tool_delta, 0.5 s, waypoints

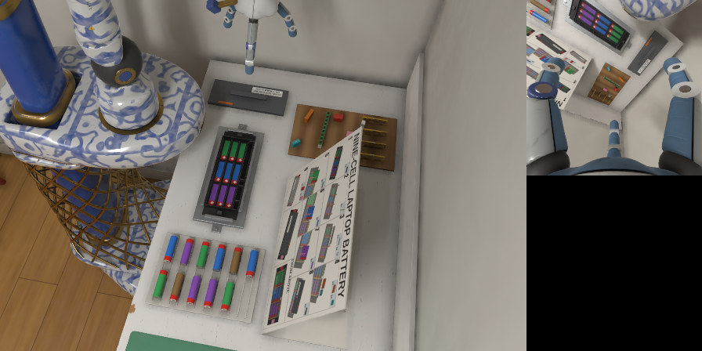R 1 814 851, 0 100 0, 17 0 99, 142, tips 0 -82 147, 71 41 147, -71 41 147. Base. Camera 1213, 2 85 53, 100 -2 0

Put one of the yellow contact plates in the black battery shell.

R488505500500500500482t500512500i489493500m511493500 B500500500
